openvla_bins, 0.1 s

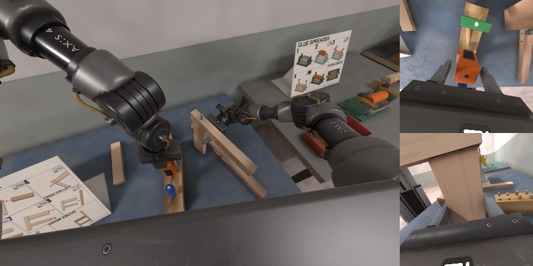R -5 13 626, -79 51 -35, -62 -65 45, 70. L -112 105 480, 0 55 83, 99 -11 7, 68. Base. Camera 656, 0 -56 -83

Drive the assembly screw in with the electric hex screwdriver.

128 128 128 128 128 128 139 127 132 134 128 128 128 157 128 128 128
